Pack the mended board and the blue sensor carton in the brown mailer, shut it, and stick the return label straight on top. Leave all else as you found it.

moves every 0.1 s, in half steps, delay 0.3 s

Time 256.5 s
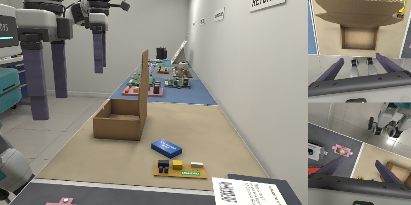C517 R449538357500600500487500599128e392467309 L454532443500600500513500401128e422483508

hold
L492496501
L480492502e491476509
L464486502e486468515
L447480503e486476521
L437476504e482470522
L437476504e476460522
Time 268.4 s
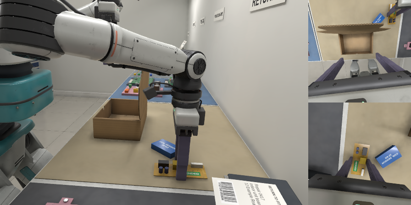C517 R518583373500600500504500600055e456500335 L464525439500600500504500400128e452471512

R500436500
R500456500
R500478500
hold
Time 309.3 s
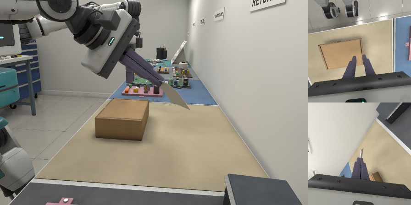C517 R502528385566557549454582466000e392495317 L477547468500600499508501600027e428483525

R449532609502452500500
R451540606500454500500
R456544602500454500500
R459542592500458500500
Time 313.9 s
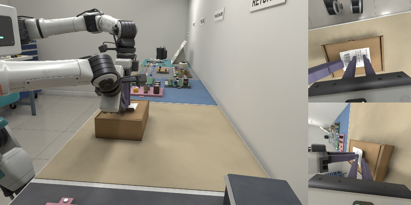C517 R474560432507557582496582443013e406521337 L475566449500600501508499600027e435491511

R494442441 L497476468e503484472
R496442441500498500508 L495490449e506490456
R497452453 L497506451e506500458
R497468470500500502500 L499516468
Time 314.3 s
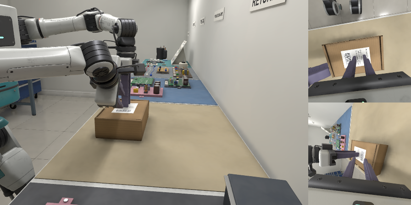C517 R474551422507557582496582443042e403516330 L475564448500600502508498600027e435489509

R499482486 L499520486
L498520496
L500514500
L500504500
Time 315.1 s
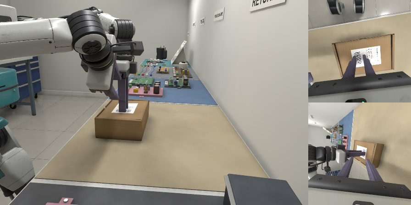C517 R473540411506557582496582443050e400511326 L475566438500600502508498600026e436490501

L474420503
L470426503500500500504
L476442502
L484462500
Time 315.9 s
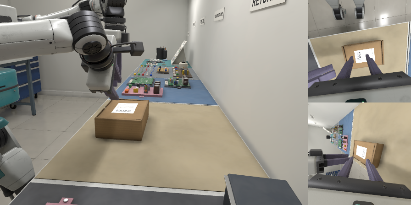C517 R473540411506557582496582443050e400511326 L467543438500600502508498600050e433479504

hold
hold
hold
hold
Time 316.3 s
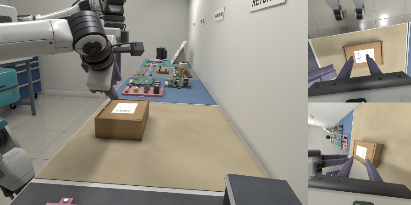C517 R473540411506557582496582443050e400511326 L467542439500600502508498600050e433478504

hold
hold
hold
hold
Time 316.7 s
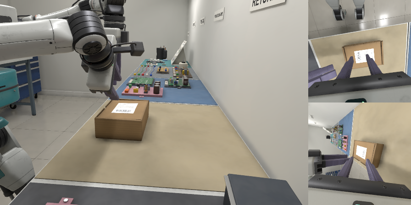C517 R473540411506557582496582443050e400511326 L467542439500600502508498600050e433478504

done
